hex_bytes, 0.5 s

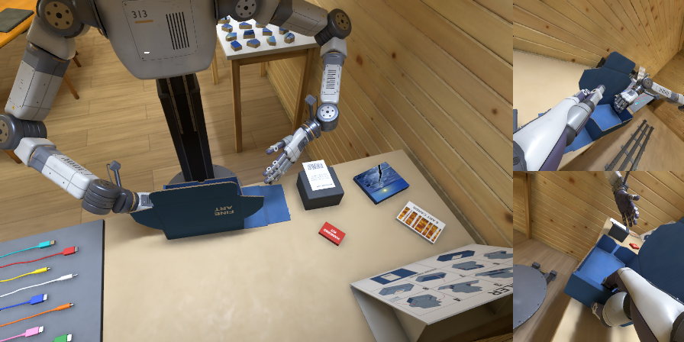R -272 811 457, 3 99 17, 98 -6 18, 3, tips 16 42 122, 20 60 125, 5 60 125, -12 61 121, -28 61 109. L 33 686 597, -90 41 13, 12 -6 99, 35, tips 68 -98 75, 26 -142 98, 5 -152 103, -17 -143 100, -38 -120 90. Base. Camera 1646, 1 80 60, 100 -2 0

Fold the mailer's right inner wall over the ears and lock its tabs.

7B580B7F8800800800FFF800800800800800800800800800800800800800800800957848A2B685891887B0D7BD7D98038008008007FE7DE7E57FC7D47CB7F37FB7F7800800800
